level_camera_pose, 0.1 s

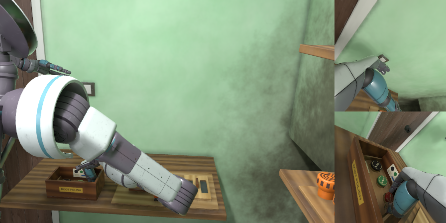R -352 771 1286, 11 98 14, -60 -5 80, 19, tips 21 30 152, 23 85 154, 9 56 78. L -530 253 1499, 98 20 -2, 5 -34 -94, 119, tips 21 13 152, 30 -130 154, 6 -130 154. Camera 811, 1 29 96, 100 -3 0
R412693572511598514440495580019t500500500i500500500m500500500 L368563625598520498505466406119t500500500i500500500m500500500

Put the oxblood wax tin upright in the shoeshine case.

R412691571511598514440495580026t500495500i500502500
